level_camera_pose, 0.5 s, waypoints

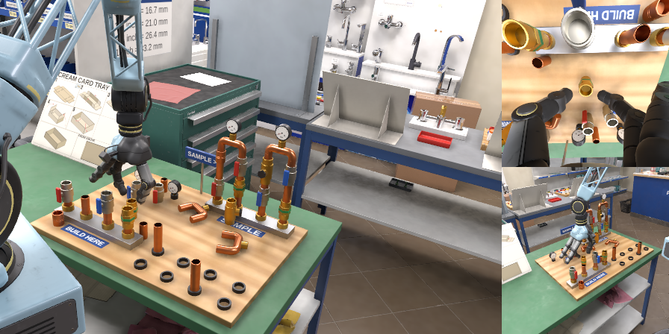R -275 615 1081, 0 100 -1, -84 0 55, 45, tips 0 -35 175, 30 122 159, 0 33 178, -30 124 158. Base. Camera 718, 4 42 90, 100 -9 0
R431654520500600499416500555045t500500500i500500500m500500500r500500500 B500500500

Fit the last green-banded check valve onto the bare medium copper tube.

R431660520500600499415500553037t500506499i500501499m500491498
